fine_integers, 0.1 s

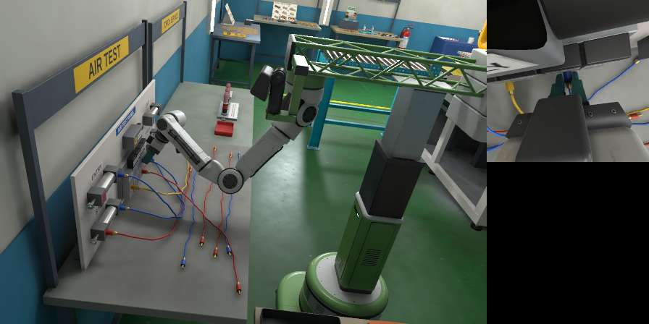R 916 -42 145, 50 0 -87, 1 -100 0, 17. Base. Camera 545 1332 953, -2 -87 -49, -99 -4 12
91612,-4158,14481,-30335,-77,-8115,1695,0,0,0

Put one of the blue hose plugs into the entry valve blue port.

91422,-4135,14613,-30330,-95,-8113,2629,-26,6,3
